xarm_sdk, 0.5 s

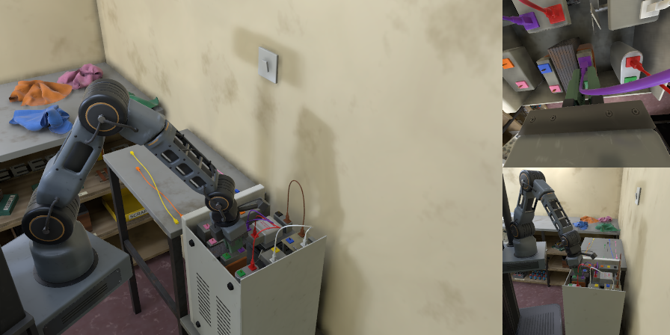R 361 -309 78, 19 -6 -98, -35 -94 -1, 9. Camera -425 -899 968, 69 47 -55, 57 -82 1
arm.set_servo_cartesian([361.0, -308.9, 78.5, -179.4, -11.6, -20.6])
arm.set_gripper_position(84)

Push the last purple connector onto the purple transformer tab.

arm.set_servo_cartesian([362.4, -309.8, 77.6, -179.4, -11.1, -20.6])
arm.set_gripper_position(0)
